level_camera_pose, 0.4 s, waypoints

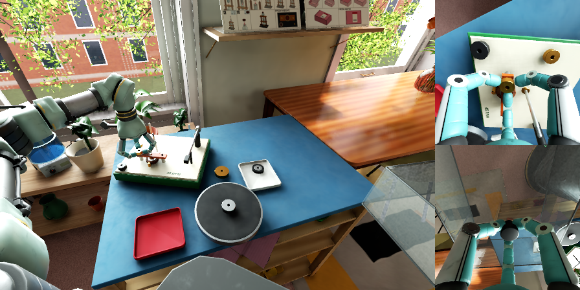R 455 231 119, 0 100 0, -91 0 41, 15, tips 0 -13 144, 14 10 144, -13 10 145. L -283 453 530, 0 100 0, -44 0 90, 27, tips 0 22 132, 19 -10 133, -18 -10 132. Base. Head 24 38. Camera 532, 0 62 79, 100 0 0
R614558280500600500409500541015t500500500i500500500m500500500 L429613382500600500456500590027t500500500i500500500m500500500 B500500500 E500500

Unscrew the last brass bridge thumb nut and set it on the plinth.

R614557280500600500409500541042t503528480i453476437m546477447 L429613382500600500551500586026t500498501i499500500m501500501
